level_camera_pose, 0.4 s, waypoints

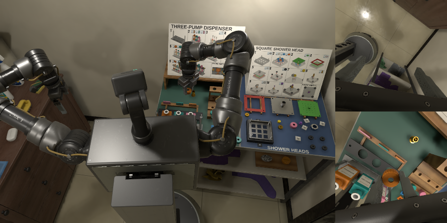R 57 1026 884, 0 100 0, 77 0 64, 35. L -543 890 725, 0 100 0, -17 0 99, 110. Base. Camera 2057, -4 81 59, 100 6 0
R514756471500600500577500564035 L364723431500600500483500599110 B500500500

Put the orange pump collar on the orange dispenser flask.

R504750462500600500517500599032
